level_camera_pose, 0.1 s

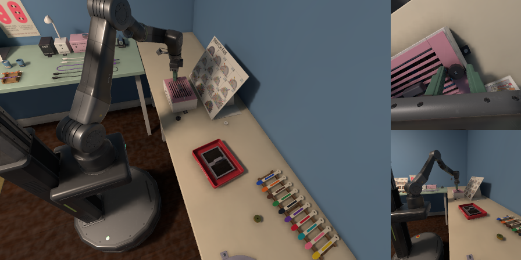R -75 654 923, 0 100 0, 6 0 100, 37. Base. Camera 749, 5 78 62, 100 -7 0
R481664481500600500506500600037 B500500500

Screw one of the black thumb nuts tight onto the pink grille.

R481664481500600500458500591037
